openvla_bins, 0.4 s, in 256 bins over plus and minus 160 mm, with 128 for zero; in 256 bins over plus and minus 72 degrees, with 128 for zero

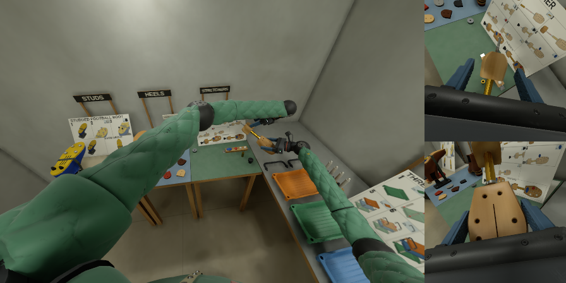R 350 13 943, -82 -13 56, 53 -57 63, 88. L 267 -120 902, -64 26 73, 52 -55 65, 72. Base. Camera 824, -1 -75 -67

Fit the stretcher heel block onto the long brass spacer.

127 128 128 128 128 128 180 78 107 117 127 132 114 156 128 128 128
